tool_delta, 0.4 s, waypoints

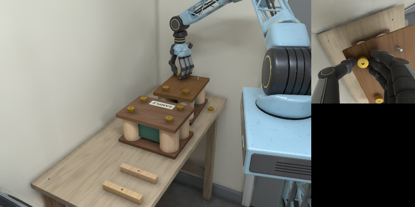R 120 580 1463, 1 100 -1, 65 -1 -76, 40, tips 0 -32 176, 30 30 178, 0 31 178, -30 30 178. Base. Camera 754, -1 47 88, 100 3 0

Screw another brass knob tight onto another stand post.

R499500500500500518486t500507500i500492500m500492500r500494500 B500500500
